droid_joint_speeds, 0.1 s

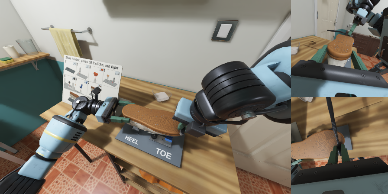R joints 145 44 -98 137 -90 83 121, 403 -151 170, 31 3 -95, -46 -87 -18, 12. L joints 71 21 -31 85 -58 77 -71, 515 34 141, -24 -97 -1, -97 24 -3, 74. Torso joints 355. Base. Camera 217 -7 466, 77 -7 -64, -8 -100 0

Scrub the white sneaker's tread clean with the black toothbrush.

[-0.05, 0.10, -0.03, -0.13, -0.04, -0.01, -0.22, 1.00, 0.01, -0.01, -0.01, -0.02, -0.01, 0.00, 0.00, 0.40, 0.000, 0.000, 0.000, 0.00]
